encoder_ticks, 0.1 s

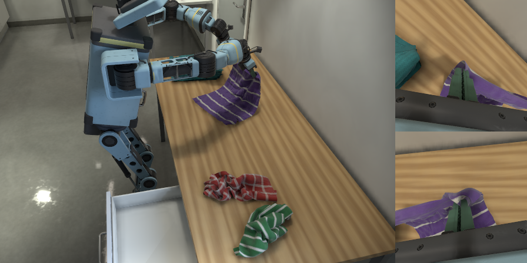R joints 104 -3 -98 45 74 -61 44, 691 17 1000, 49 8 -87, 17 -98 0, 3. L joints 108 38 -102 83 -112 64 -100, 650 261 1006, 48 8 -87, 43 -89 16, 2. Torso joints 485. Base. Camera 55 -1443 1893, 17 75 -64, 98 -22 0
3231,2018,929,2564,2896,1358,2553,3,3281,2482,889,2991,771,2780,909,2,485,0,0,2048

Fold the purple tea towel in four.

3222,2010,926,2548,2887,1371,2549,0,3275,2481,886,2987,756,2774,920,0,485,0,0,2048
